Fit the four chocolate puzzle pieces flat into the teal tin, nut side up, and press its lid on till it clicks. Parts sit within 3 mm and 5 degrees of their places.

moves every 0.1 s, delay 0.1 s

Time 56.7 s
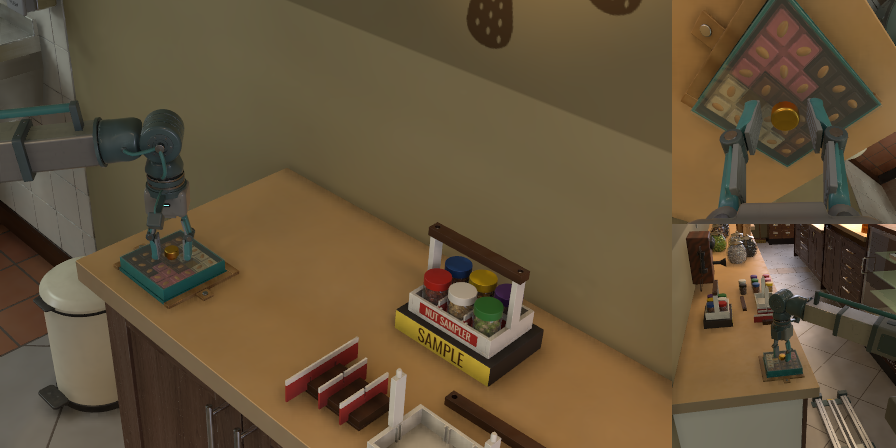C533 R431741603500600500400500501043e407686602

R500468500
R500452500
R500446500
R500448500
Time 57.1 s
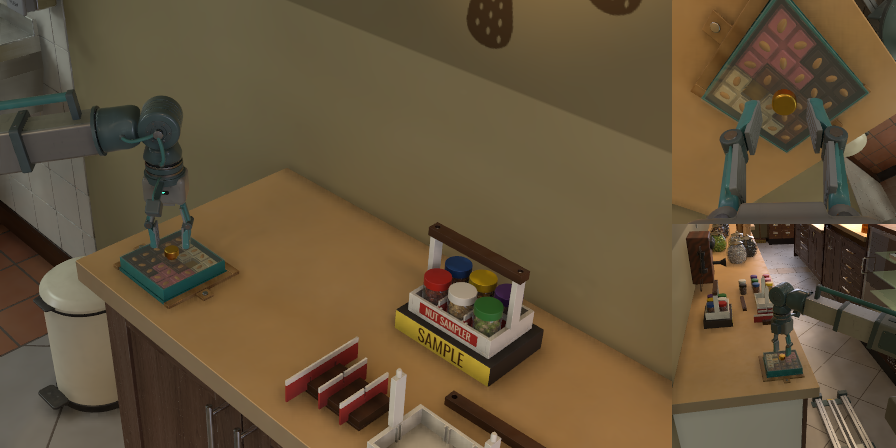C533 R431733603500600500400500501043e407680602

R500459500
R500471500
R500483500
hold
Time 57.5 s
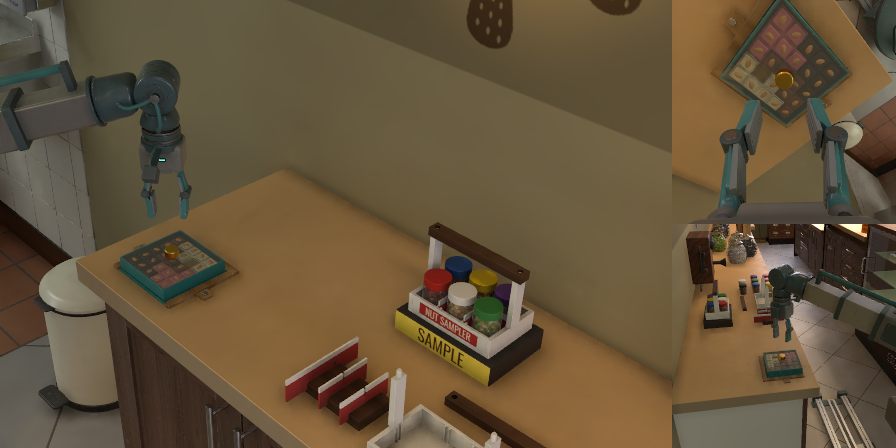C533 R431717603500600500400500501043e407666602

hold
hold
hold
hold
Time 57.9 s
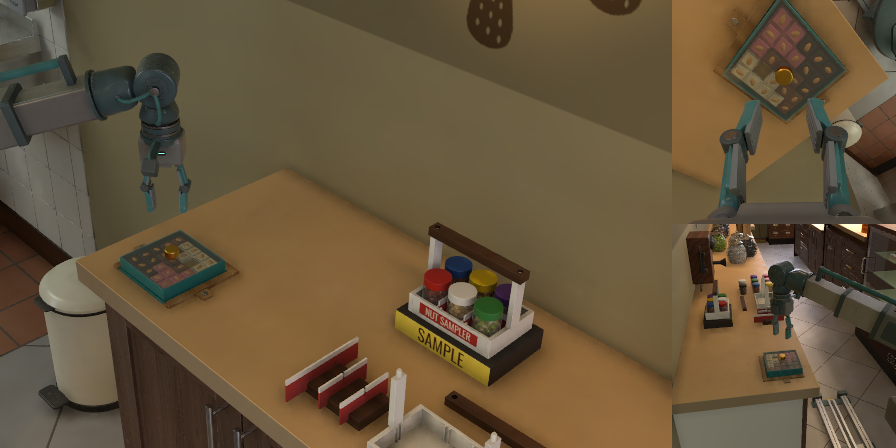C533 R431716603500600500400500501043e407666602

hold
hold
hold
hold
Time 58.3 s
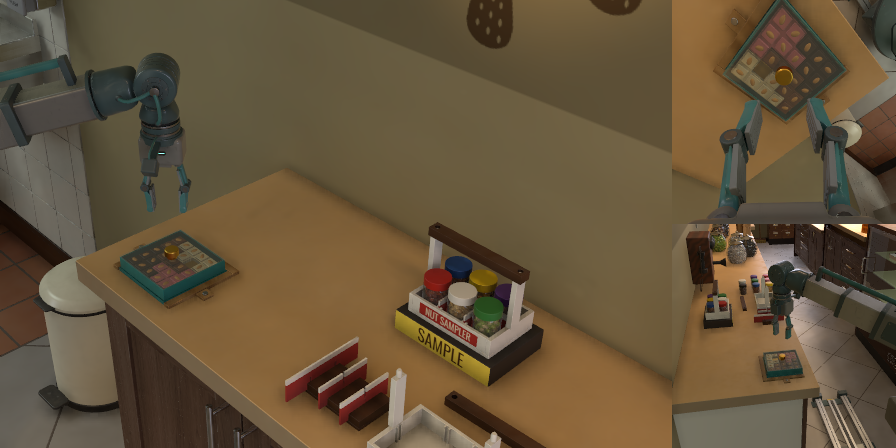C533 R431716603500600500400500501043e407666602

hold
hold
hold
hold
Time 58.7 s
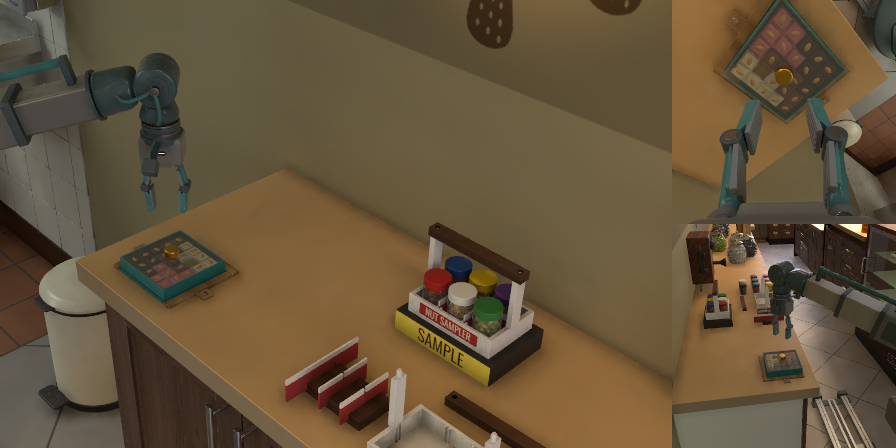C533 R431716603500600500400500501043e407666602

done
